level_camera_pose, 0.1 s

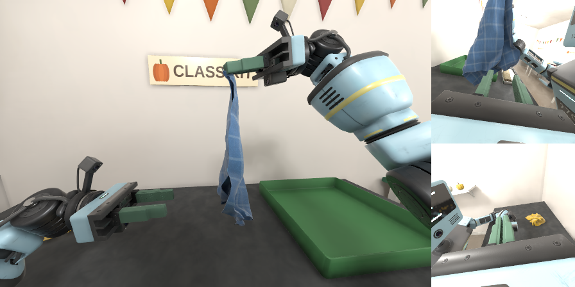R 30 -88 306, -95 20 -24, -24 0 97, 2. L -99 164 246, 100 -8 4, 4 -1 -100, 41. Base. Head -6 12. Camera 370, 0 20 98, 100 0 0
R508478326405520476476500597002 L475541311600492504504499400041 B500500500 E500500

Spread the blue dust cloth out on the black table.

R507478327404520480479500598006 L475541312600492504504499400041
